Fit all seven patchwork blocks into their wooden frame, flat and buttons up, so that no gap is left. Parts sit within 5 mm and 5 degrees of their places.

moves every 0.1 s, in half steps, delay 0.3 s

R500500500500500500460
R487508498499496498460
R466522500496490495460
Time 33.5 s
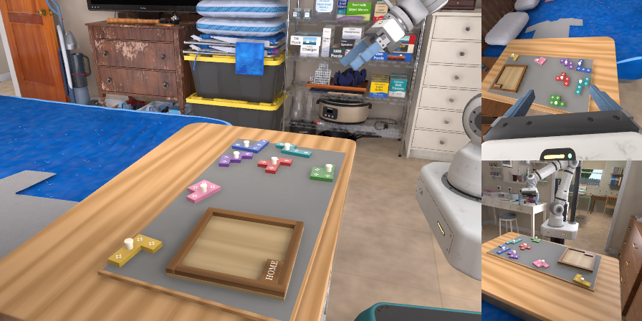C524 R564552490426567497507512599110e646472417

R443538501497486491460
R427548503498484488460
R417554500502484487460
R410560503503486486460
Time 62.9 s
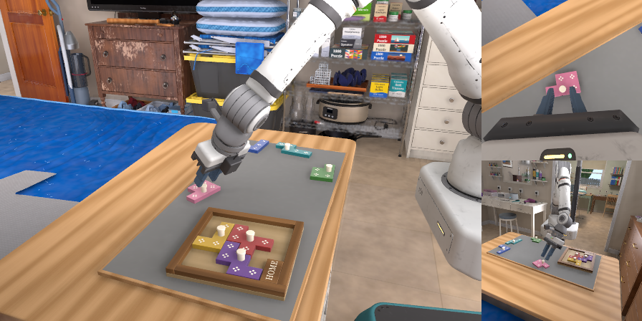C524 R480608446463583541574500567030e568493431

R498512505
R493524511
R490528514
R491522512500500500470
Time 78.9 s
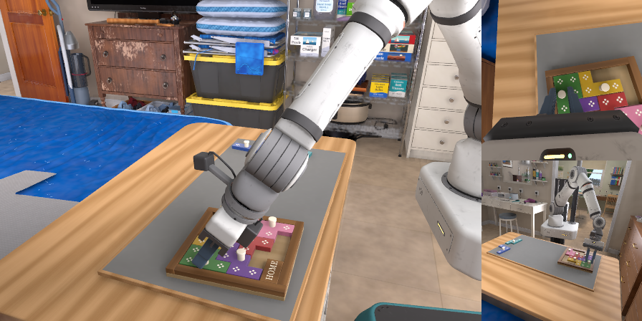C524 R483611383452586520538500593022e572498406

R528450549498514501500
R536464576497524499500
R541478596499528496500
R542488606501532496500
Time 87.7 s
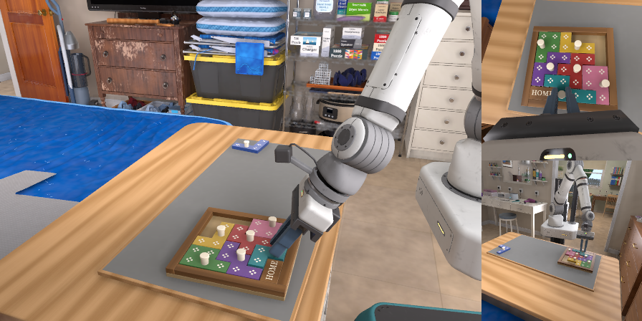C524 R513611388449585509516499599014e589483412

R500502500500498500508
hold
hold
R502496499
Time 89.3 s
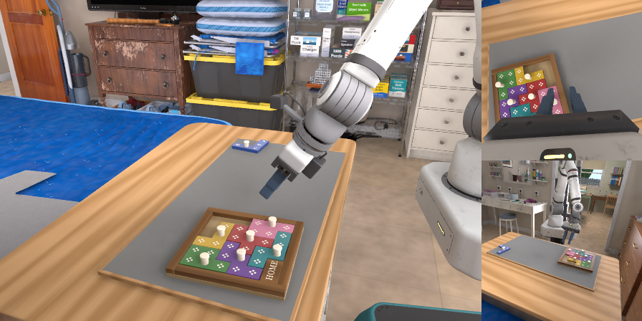C524 R512598420454585527551500586030e596477425

R490500608502540499500
R488500608502540499500
R490500608502540499500
R489500606500540500500
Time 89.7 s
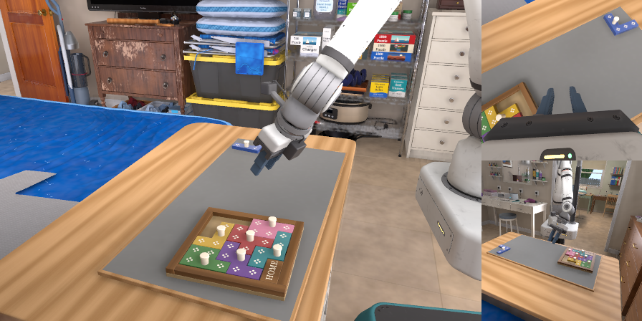C524 R510598443465585540573499568030e593477431

R490502608501540502500
R490504608501540502500
R490504608501540502500
R489504610499538503500
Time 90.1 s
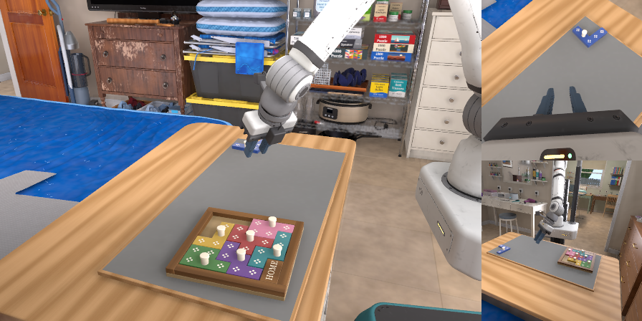C524 R508598469479585549591499541030e585481440

R489508610499538503500
R490512608499538503500
R492518596500534500500
R496524582500528500500
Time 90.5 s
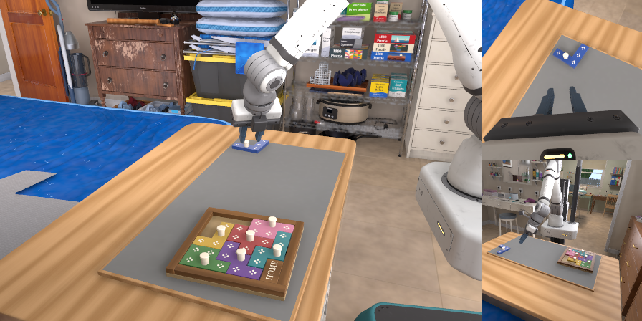C524 R506599489491585552599500517030e580484447

R499532558500516500500
R501534533500506500500
R501522515
hold
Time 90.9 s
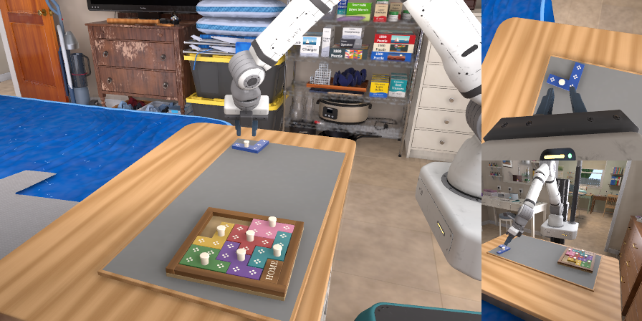C524 R505604508503585552600500493030e572491457

hold
hold
hold
R502512506
R502524512
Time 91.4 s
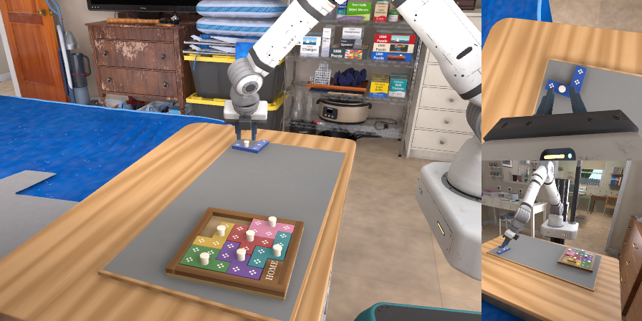C524 R505608511504585552600500492030e569494460

R502528516
R500520513500500500470
R501512508
hold
hold
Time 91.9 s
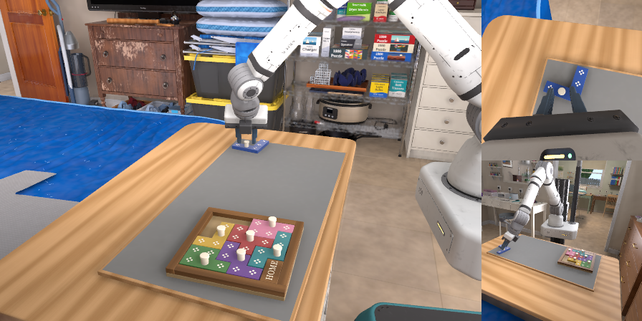C524 R505612513504585552600500492030e567496462

R500500500
hold
hold
hold
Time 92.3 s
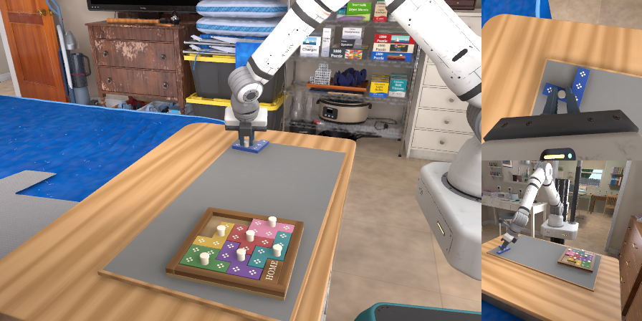C524 R505613514504585552600500492014e566497463

hold
R502478499
R502458499500498500500
R499444496503488503500
R495444491504478505500
R493454481506470504500
R492466473506464504500
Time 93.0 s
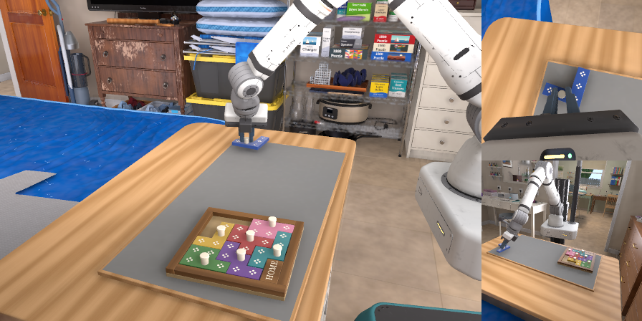C524 R505609514504585552600500493014e569495462

R490478467505462502500
R492482465503462501500
R491486463503462501500
R490488461503462501500
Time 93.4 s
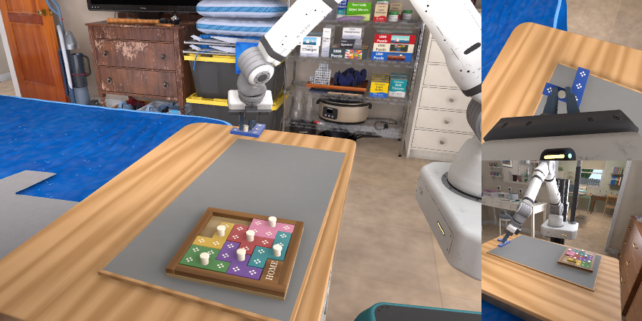C524 R504600511490583554599503514014e576488458

R490490461504462501500
R492492460504460501500
R491494458502462499500
R491494457502462499500
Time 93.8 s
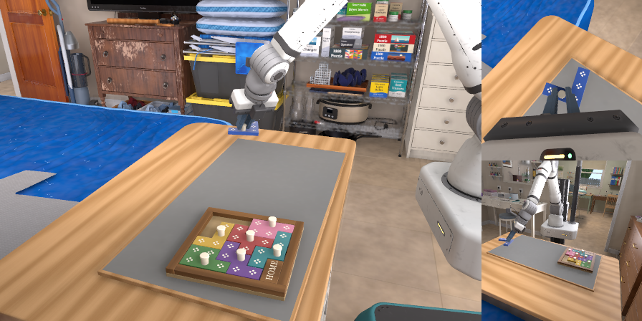C524 R501596502473582550590503544014e583483454

R491496457502462499500
R493496456502462499500
R493496458500462500500
R493498456500460500500
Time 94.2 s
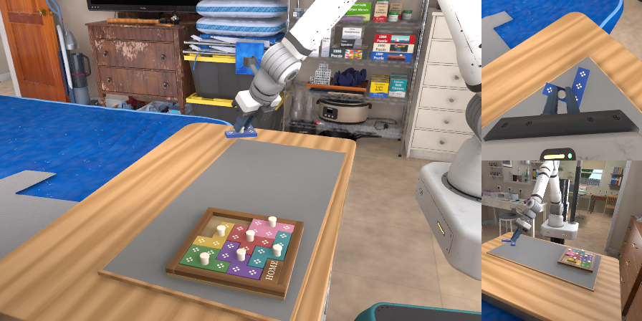C524 R499595493460581543574502567014e587480452

R493498456503460501500
R494498455503462501500
R494498455500462500500
R494498455500462500500
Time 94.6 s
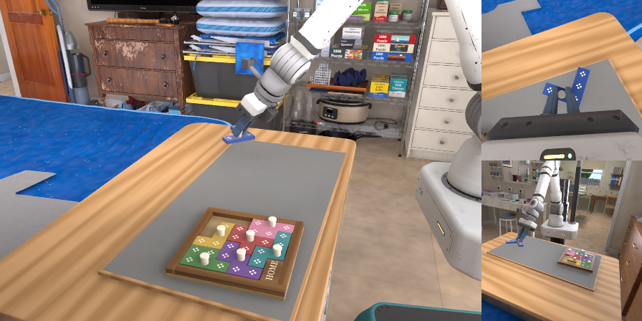C524 R498594485450581532555501583014e590479451

R494498453502462499500
R494498453502462499500
R496500453500462500500
R496500455500462500500
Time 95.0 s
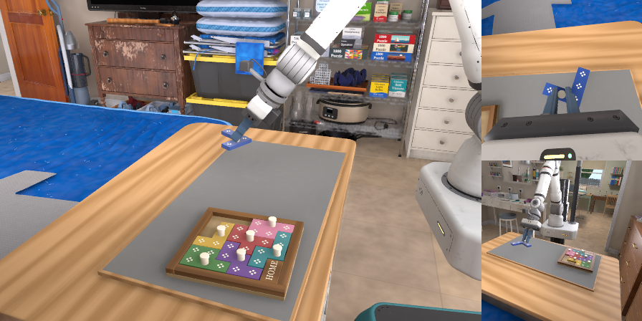C524 R497594476443580518530500595014e592478450

R496500455500460500500
R494500455500460500500
R496500455500462500500
R496500455502462499500
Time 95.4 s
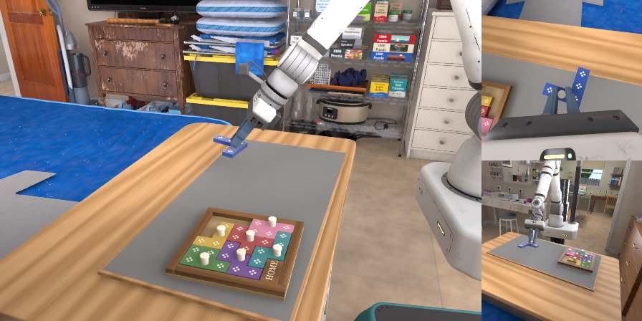C524 R495594466441580502503499600014e592478450

R498500454502462499500
R499500456500462500500
R499500456500462500500
R497500456502462499500
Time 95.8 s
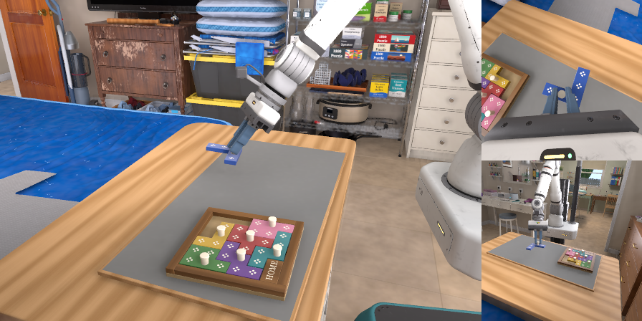C524 R494594456442581486474498597014e591478450

R497502456502462499500
R500502458502462499500
R500502460502460499500
R500500460502460499500
